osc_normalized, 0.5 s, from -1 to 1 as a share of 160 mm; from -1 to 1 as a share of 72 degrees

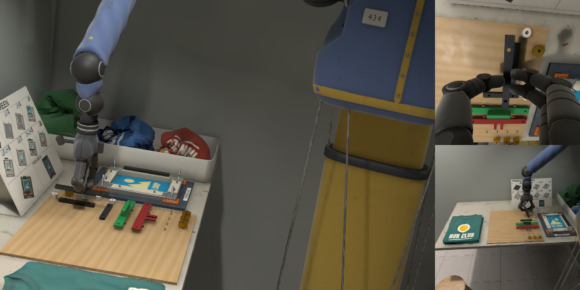R 409 -741 64, -5 -2 -100, -95 -31 5, 9, tips 0 -17 159, 15 14 160, -15 14 160. Camera 2032 234 803, -90 -33 -28, -38 91 15

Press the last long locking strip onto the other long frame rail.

[-0.784, 0.332, 0.087, 0.010, -0.032, -0.003, 1.00, 0.000, 0.000, 0.000, 0.000, 0.000, 0.000, 0.000, 0.000, 0.000]
